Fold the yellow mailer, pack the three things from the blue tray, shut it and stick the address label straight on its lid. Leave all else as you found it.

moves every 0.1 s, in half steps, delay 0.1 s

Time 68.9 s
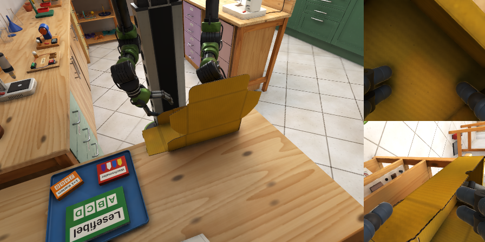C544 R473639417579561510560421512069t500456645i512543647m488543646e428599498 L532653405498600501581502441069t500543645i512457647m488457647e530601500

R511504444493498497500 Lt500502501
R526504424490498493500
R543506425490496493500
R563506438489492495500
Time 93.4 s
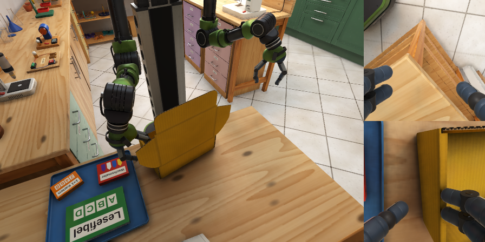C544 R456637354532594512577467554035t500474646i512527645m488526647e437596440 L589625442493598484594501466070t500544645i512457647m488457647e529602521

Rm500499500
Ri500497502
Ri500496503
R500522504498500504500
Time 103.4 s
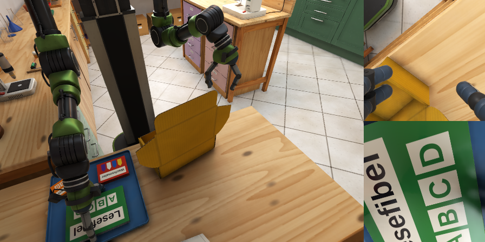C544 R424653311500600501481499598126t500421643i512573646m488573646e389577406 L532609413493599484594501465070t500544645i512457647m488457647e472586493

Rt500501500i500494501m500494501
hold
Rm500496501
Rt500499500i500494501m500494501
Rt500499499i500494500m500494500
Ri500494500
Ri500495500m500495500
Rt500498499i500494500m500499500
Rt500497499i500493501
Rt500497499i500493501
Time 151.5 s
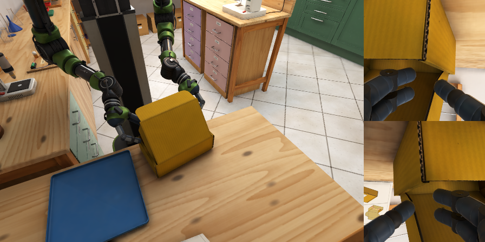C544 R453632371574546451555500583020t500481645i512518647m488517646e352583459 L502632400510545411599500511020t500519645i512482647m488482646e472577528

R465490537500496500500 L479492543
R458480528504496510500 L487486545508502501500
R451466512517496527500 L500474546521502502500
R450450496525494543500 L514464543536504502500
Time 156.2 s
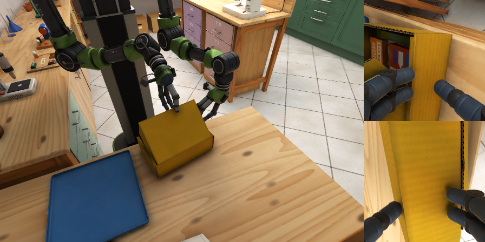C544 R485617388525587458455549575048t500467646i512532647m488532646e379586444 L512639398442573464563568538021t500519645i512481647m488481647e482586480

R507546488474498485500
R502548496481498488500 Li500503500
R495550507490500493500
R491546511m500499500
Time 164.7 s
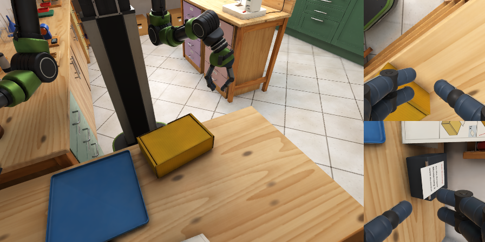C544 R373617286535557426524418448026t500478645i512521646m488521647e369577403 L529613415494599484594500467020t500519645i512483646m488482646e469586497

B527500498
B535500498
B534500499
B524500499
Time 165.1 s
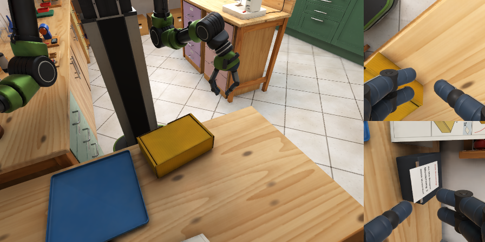C544 R377617274535557426524418448026t500478645i512521646m488521647e373577392 L534613403494599484594500466020t500519645i512483646m488482646e474586485

hold
hold
hold
hold
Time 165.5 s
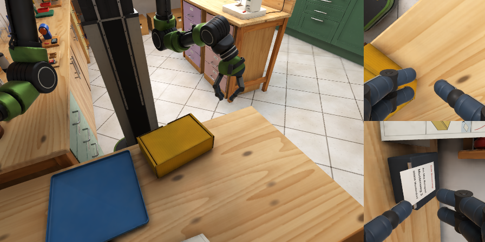C544 R377616273535557425524418449026t500478645i512521646m488521647e374577391 L534613402494598484594500466020t500519645i512483646m488482646e474586483

hold
hold
hold
hold
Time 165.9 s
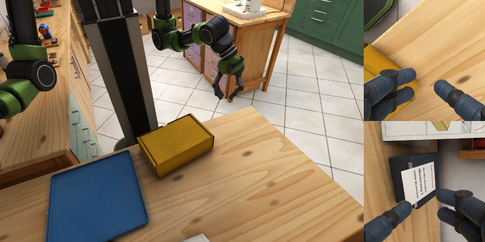C544 R378617271535557426524418448026t500478645i512521646m488521647e374577390 L535614400494599484594500466020t500519645i512483646m488482646e475586483

hold
hold
hold
hold
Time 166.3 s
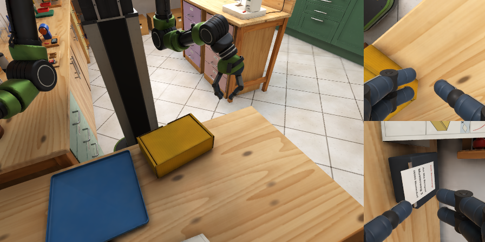C544 R378616272535557426524418448026t500478645i512521646m488521647e374577390 L535613401494599484594500466020t500519645i512483646m488482646e475586483

R502522486
R502544475
R503562467
R503566462
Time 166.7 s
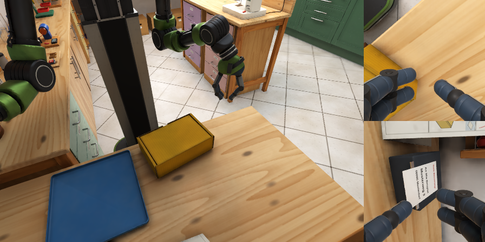C544 R378622269535557426524418448026t500478645i512521646m488521647e374576387 L535613401494599484594500466020t500519645i512483646m488482646e475586483

R503566462
R506564461
R509552463
R512538466
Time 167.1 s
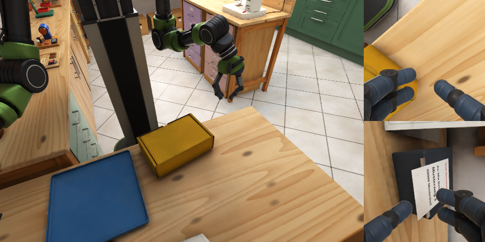C544 R379633262535557426524418448026t500478645i512521646m488521647e373571379 L535613401494599484594500466020t500519645i512483646m488482646e475586483

R513522469
R514510471
R514502471
R514500473
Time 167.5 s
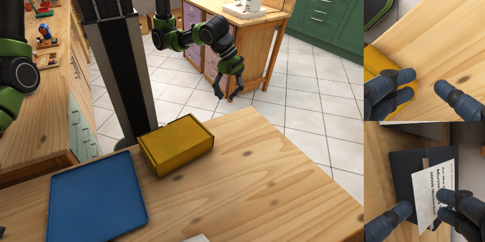C544 R381636257535557426524418448026t500478645i512521646m488521647e374566372 L535613401494599484594500466020t500519645i512483646m488482646e475586483

R510500482
hold
hold
hold
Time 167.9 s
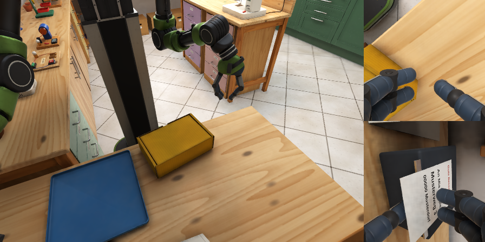C544 R382636254535557426524418448026t500478645i512521646m488521647e374563369 L535613401494599484594500466020t500519645i512483646m488482646e475586483

hold
R500496504t500505500i500496500m500495500
R499496508
R498496510t500505500i500496500m500494500
R495496511t500505500i500496500m500494500
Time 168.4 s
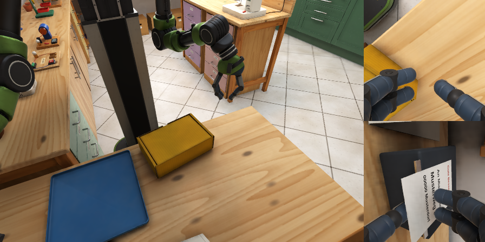C544 R382636255535557426524418448018t500483645i512518646m488517647e374564370 L535613401494599484594500466020t500519645i512483646m488482646e475586483

R496494509t500505500i500496500m500494500
R496496509t500505500i500496500m500494500
R497496507t500505500i500496500m500494500
Rt500505500i500496500m500494500
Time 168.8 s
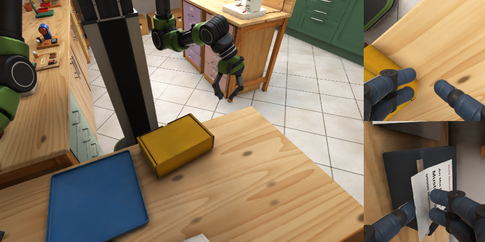C544 R381636256535557426524418448006t500488645i512513646m488510647e374565371 L535613401494599484594500466020t500519645i512483646m488482646e475586483

Rt500505500i500495500m500494499
Rt500505500i500495500
Rt500501500i500495500m500499499
R501496503t500500499i500495500
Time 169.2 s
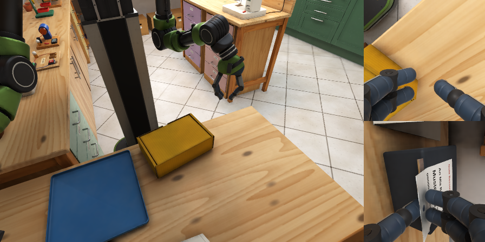C544 R381636256535557426524418448000t500492646i512508647m488508647e374565371 L535613401494599484594500466020t500519645i512483646m488482646e475586483

R501488503t500505498i500498499m500495498
R501478503t500512495i500495497m500491496
R500464504t500518491i500490494m500487494
R501454509t500517491i500488494m500485493
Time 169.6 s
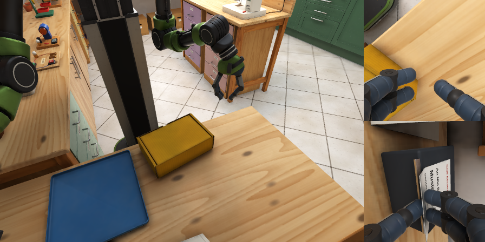C544 R381633256535557426524418448000t500494645i512508646m488507647e374566372 L535613401494599484594500466020t500519645i512483646m488482646e475586483

R493448525
R486446542
R478452562i500488494
R475456579
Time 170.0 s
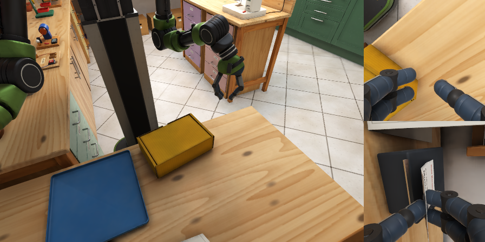C544 R380625261535557426524418448000t500495644i512507646m488507647e374571379 L535613401494599484594500466020t500519645i512483646m488482646e475586483

R484462600
R495466618498498499500
R510468635496496498500
R521470644494494498500
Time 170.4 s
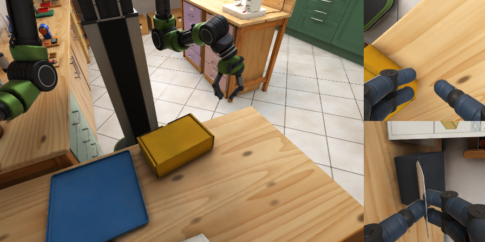C544 R378620278535557426524418449000t500495644i512507646m488507647e374580396 L535613401494599484594500466020t500519645i512483646m488482646e475586483

R529472647494494498500
R534476645494494498500
R547478640495496496500
R567484629497496497500
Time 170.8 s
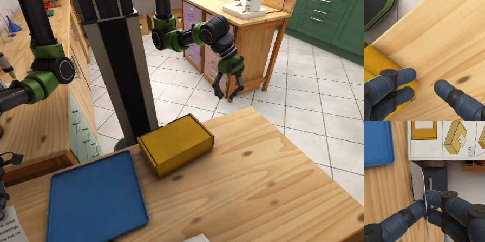C544 R383616301538554425525416452000t500495644i512507646m488507647e378586418 L535613401494599484594500466020t500519645i512483646m488482646e475586483

R594490605498496499500
R617498578500496500500
R635504551504496502500t500514493i500487494m500485493
R642508534
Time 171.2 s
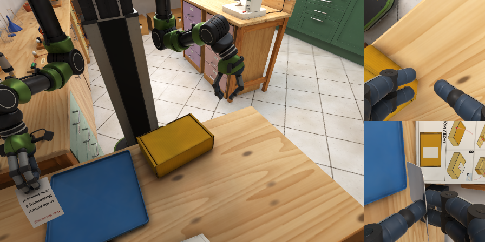C544 R399615315539555426526416452000t500495645i512507646m488506647e379587433 L535613401494599484594500466020t500519645i512483646m488482646e475586483

R645510532504498502500
R643510537503498503500
R641508547
R639504557499496502500
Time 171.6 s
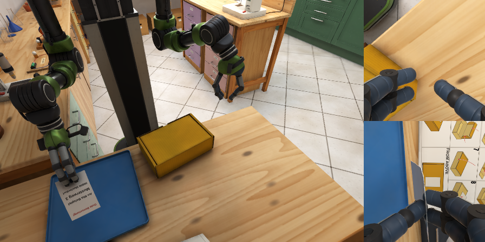C544 R423617320538557427527418450000t500495645i512507646m488506647e379587433 L535613401494599484594500466020t500519645i512483646m488482646e475586483

R635504566
R631502575497496501500
R625502584
R620498590496496500500 L494498498501498503500
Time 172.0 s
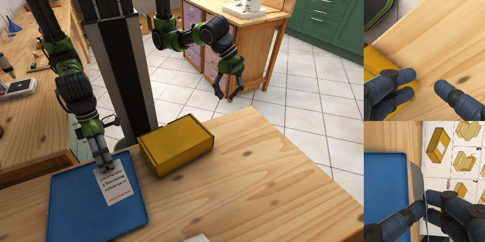C544 R444617331538556427529417452000t500495645i512507646m488506647e378587433 L535613401494599484594500466020t500519645i512483646m488482646e475586483

R614498599494496498500 L473500477507494514500
R608496605493496497500 L448498454514488528500
R601496610493496495500 L428498434520482539500
R597494615494496493500 L421498425524480545500
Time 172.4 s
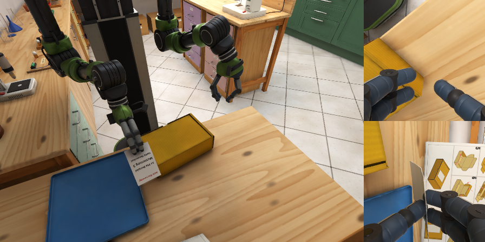C544 R462617347540553425529416455000t500495645i512507646m488506647e377587433 L529613395483598489595513472020t500519645i512483646m488482646e480587476

R588492620492496492500 L418496422526478546500
R581490626493496491500 L416496423526478546500
R572490633493494491500 L415496424526478546500
R562490629494494489500 L418496428524480545500
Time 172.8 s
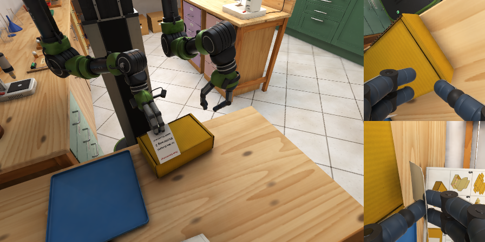C544 R476616367543549424526413459000t500495645i512507646m488506647e377587432 L515613383460592499591539487020t500519645i512483646m488482646e488585459

R543492597 L441496449516486533500
L467496471509492519500
R508496521499498497500
hold
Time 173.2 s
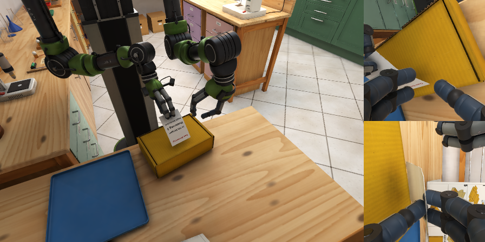C544 R481615378546546424524411461000t500495645i512507646m488506647e376587432 L508613376447585503585553496020t500519645i512483646m488482646e491583451

hold
hold
hold
hold
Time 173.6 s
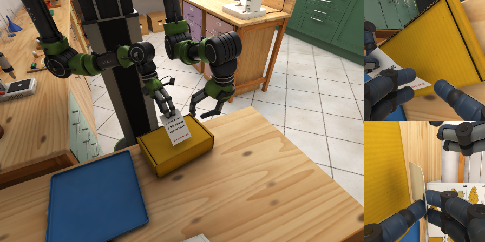C544 R481615379546545424524411461000t500495645i512507646m488506647e376587432 L508613376447585503585553496020t500519645i512483646m488482646e491583451

R497500501t500513494
hold
R497500501
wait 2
R500520500 Lt500508500i500491500m500492500
R500538500
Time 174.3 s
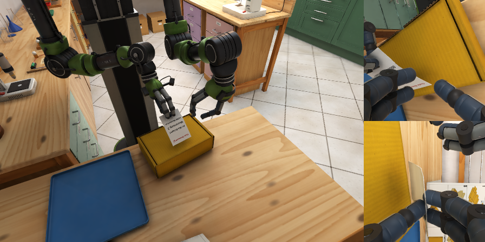C544 R481615378546545424524411461000t500495645i512507646m488506646e376587432 L508613376447585503585553496023t500521645i512481646m488481646e491583451

R498548504
R494544508 L494500498
R493538512 L474506480
R490536513 L447512460
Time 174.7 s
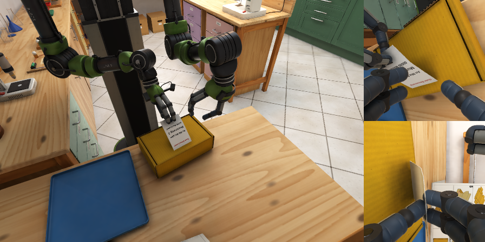C544 R481623379546545424524411461000t500495645i512507646m488506646e375587432 L507613375447585503585553496036t500527645i512474646m488474646e491583451

R489536515 L428516443500498500500
R489536515 L419518435
R489536515 L418518432
R491532516 L423518437
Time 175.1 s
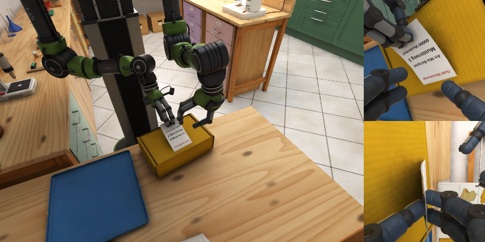C544 R480629381546545424524411461000t500495645i512507646m488506646e373586432 L495616366447585503585553497036t500527645i512474646m488474646e489582445

R493524512500498500500 L443512454
hold
hold
hold
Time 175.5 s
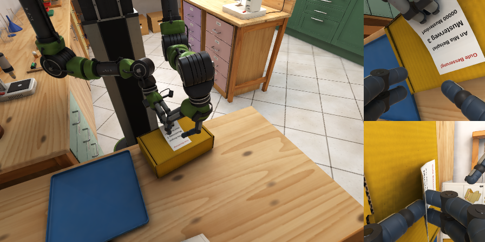C544 R479632382547545424524411461000t500495645i512507646m488506646e372586432 L488618360447585503585553497036t500527645i512474646m488474646e487581442

hold
Ri500486493
hold
hold
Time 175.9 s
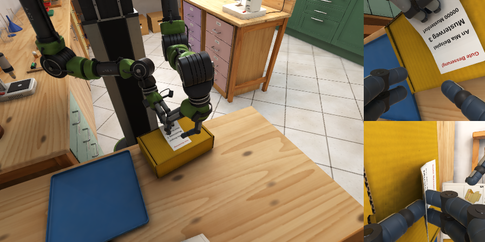C544 R479632383547545424524411461000t500495645i512507646m488506646e372586432 L488618360447585502585553497036t500527645i512474646m488474646e487581442

hold
hold
L494526508500498500500
L489552515
L484570522500496500500
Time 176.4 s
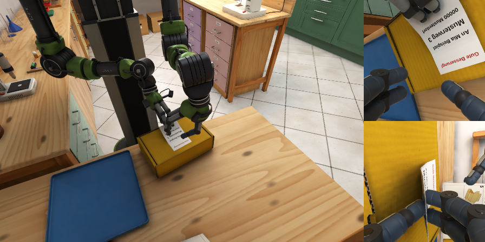C544 R479632382547545424524411461000t500495645i512507646m488506646e372586432 L488621361447585502585553497036t500527645i512474646m488474646e487581443

L485570520
L489560515
L494546508
L497528503
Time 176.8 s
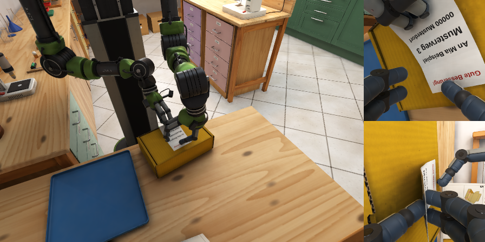C544 R479632383547545424524411461000t500495645i512507646m488506646e372586432 L486631363447585502585553498036t500527645i512474646m488474646e486583447

hold
hold
L497508503t500505502
Lt500506502
Lt500507502
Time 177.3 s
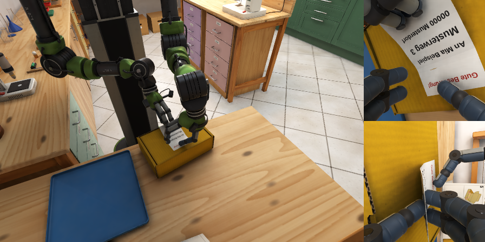C544 R479632383547545424524411461000t500494645i512507646m488506647e372586432 L486632363447585501585553498031t500522644i512474646m488474646e486583447

R500498500t500507497i500493497m500492497 L494500504t500509503
R500494500t500501500i500499500m500499500 L493490506
R501492498t500498500i500502500m500501500 L491484511t500510503
R502490496t500497500i500503500m500503500 L488484517t500509502
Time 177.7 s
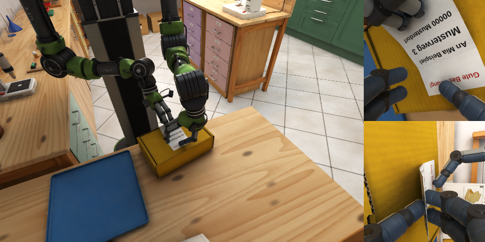C544 R479631382547545424524411461000t500493645i512508646m488507647e372586432 L486631363447585501585553498036t500527646i512474646m488474646e486583447

R502490496t500496500i500504500m500504500 L489490521
R502488496t500491500i500508500m500508500 L487500521t500504501
Rt500487500i500508500m500509500 L488512517500500500500t500498499
Rt500488500 L492520514t500496499
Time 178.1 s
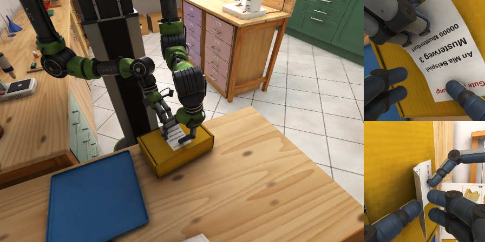C544 R479630382547545424524411461013t500485645i512515646m488514647e373586432 L484631366447585501585553498040t500531646i512474646m488474646e485584450

Rt500491500 L494522508t500496499
Rt500495500
hold
hold
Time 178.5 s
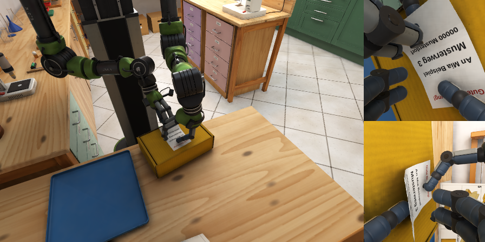C544 R479630382547545424524411461025t500476645i512518646m488518647e373586432 L484632366448585501585552498032t500523644i512474646m488474646e485584451

Rt500501500 Lt500506502
Rt500502500 L494508504t500507502
R498498504t500503500 Lt500508503
R494498508t500504500 Lt500509503
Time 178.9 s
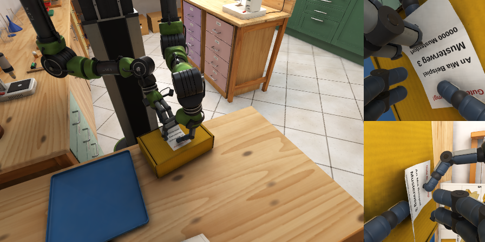C544 R479630382547545424524411461023t500477645i512518646m488518647e373586432 L484632366448585501585552498032t500523644i512474646m488474646e485584451

R493498512 Lt500510503
R491498516t500503500 Lt500511503
R488498517t500503500
R488498519 Lt500513503
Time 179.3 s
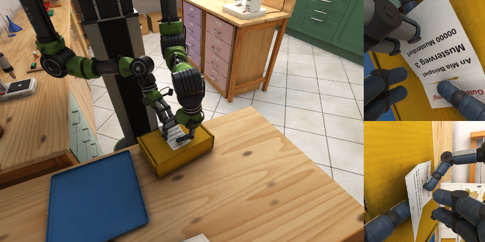C544 R479629383547545424524411462022t500479646i512518646m488518647e372586432 L484632367448585501585552498031t500522644i512474646m488474646e485584451

R487500521t500503499 Lt500514503
R486500522t500504499 Lt500516503
R486498522t500504498
R486498522 Lt500518503
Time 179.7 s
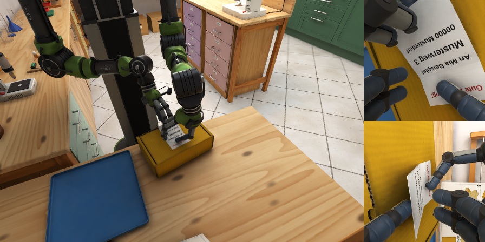C544 R477630385547545424524411462021t500480647i512518646m488518647e370586432 L483632367447585501585553498031t500522644i512474646m488474646e485584451

R486498522 Lt500519504
R486498522 Lt500519504
R488498519 Lt500520503
Rt500499500 Lt500521503
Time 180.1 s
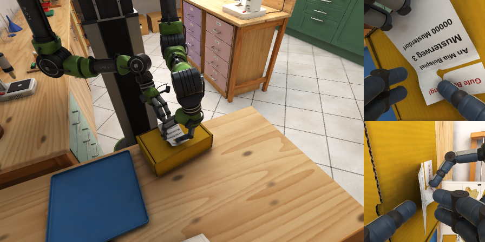C544 R475629389547545424524411462018t500483645i512518646m488518647e368586432 L483632367447585501585553498033t500524645i512474646m488474646e485584451

Lt500521503
R500500500 Lt500521503
Lt500522503
hold
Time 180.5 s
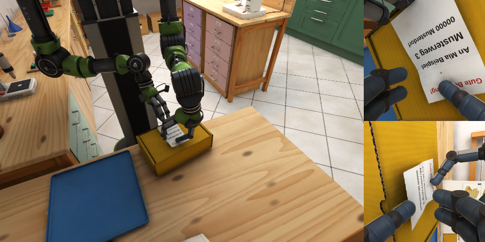C544 R475629389547545424524411461019t500482645i512518646m488518647e367586432 L483632367447585501585553498033t500524645i512474646m488474646e485584451

Lt500523503
hold
R503500499 Lt500524502
R504502500
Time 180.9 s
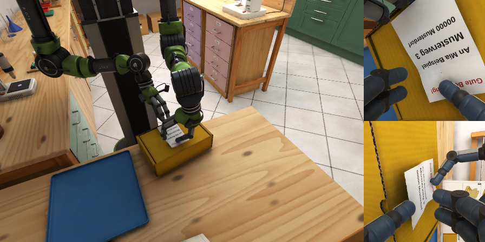C544 R475629389547545424524411461019t500482645i512518646m488518647e367586432 L483632367447585501585553498034t500525645i512474646m488474646e485584451

Lt500525502
hold
Lt500525502
hold
Lt500526502
